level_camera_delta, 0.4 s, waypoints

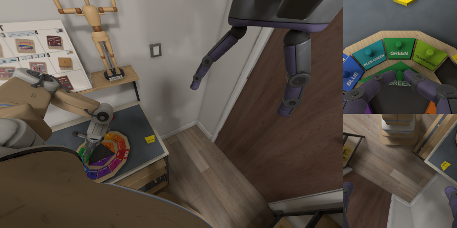R 112 120 163, 0 100 0, -88 0 48, 126, tips 0 -74 146, 0 74 147. L -447 584 293, -58 82 -1, -2 0 100, 8, tips 0 12 145, 0 -12 146. Base. Camera 650, 0 72 69, 100 0 0

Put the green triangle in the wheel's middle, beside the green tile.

R499500500500500500500 L502510497500499500492t500496498i500507497
